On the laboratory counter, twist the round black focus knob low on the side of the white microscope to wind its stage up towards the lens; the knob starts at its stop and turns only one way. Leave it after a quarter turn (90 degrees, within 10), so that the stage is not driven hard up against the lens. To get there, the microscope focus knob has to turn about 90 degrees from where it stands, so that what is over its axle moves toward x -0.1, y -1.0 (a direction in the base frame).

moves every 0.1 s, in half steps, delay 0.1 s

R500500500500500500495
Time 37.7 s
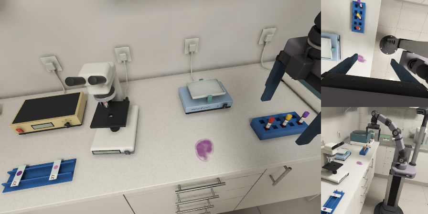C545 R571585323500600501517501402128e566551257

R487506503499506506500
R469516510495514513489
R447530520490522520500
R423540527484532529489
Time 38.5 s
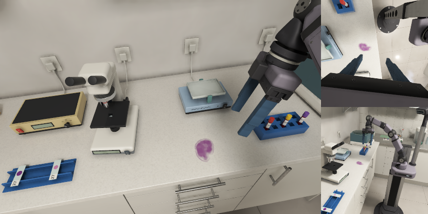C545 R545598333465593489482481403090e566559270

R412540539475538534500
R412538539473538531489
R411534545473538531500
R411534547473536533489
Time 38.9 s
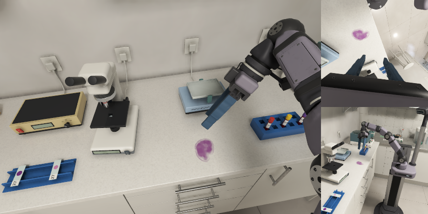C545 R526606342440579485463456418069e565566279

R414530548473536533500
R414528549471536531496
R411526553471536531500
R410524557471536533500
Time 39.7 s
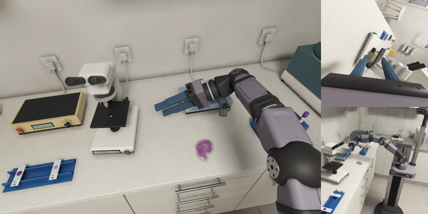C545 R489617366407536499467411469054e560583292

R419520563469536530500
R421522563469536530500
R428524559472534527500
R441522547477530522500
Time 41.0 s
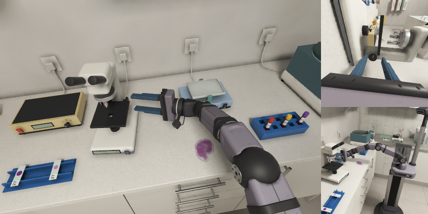C545 R465625385404509528493401509054e548594295

R476510517500506500500
R467514520502504500500
R467512520502504500500
R474508515
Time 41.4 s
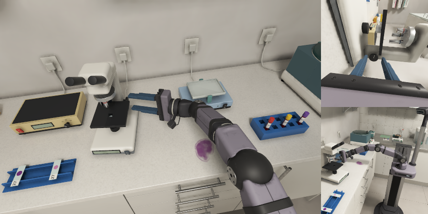C545 R459627389405509531493401508054e545600296

R480502510
R487502505
R491500504
hold
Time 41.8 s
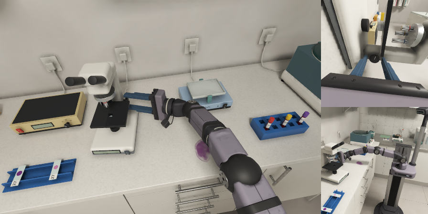C545 R456628391405509531493401508054e543605297

R500500500
hold
R500500500500500500460
R500500500500500500460
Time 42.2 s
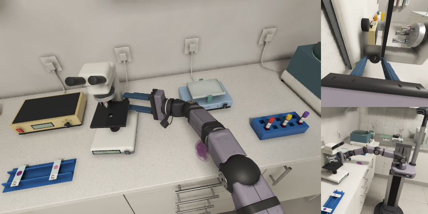C545 R456628391405509531494401508049e543605297

R500500500500500500461
hold
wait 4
R500500500484504499500
R500500500465506499500
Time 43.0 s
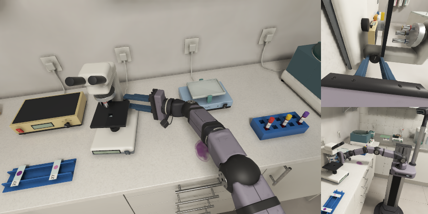C545 R456628391406510532494401513039e543604297

R500502500447510497500
R500502500435516497500
R502502500429520495500
R502502500433522496500
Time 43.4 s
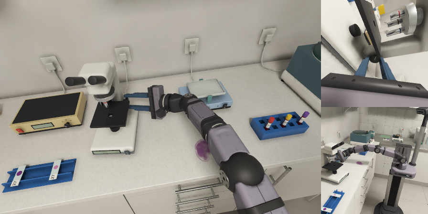C545 R456628391411531533495421562039e542598295

R502502500449520500500
R500500500467516503500
R500500502481510502500
R500500502491506502500
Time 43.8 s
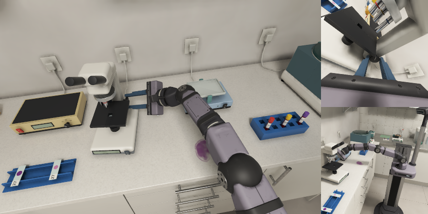C545 R456629390414539533501436577039e541598295

hold
hold
hold
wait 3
R499500504
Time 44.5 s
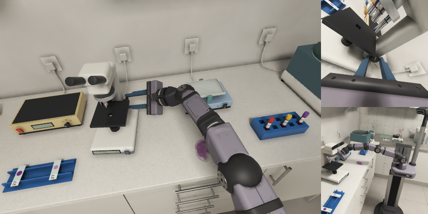C545 R456629390414539533502437578039e541598295

hold
hold
R499500504500502502515
hold
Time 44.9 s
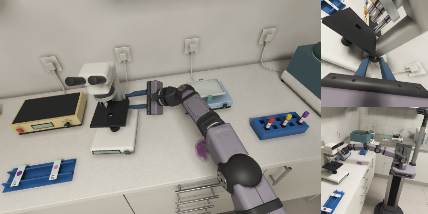C545 R456629391414539533502437578044e541598295

hold
hold
R500498500504498501500
R500498500518492502500
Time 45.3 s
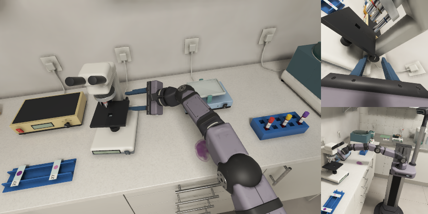C545 R456628391413537534502435576054e541598295

R500500500534486503500
R500498502550482504500
R500496502560478504500
R498498500565480503500
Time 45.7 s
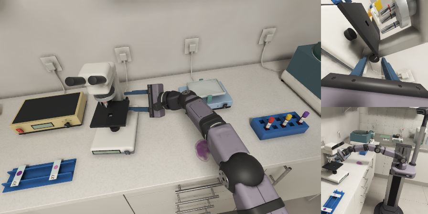C545 R456628391409525533495414551054e543600296

R498498500565484503500
R498498500554488503500
R500500500536494503500
R502500500520498502500
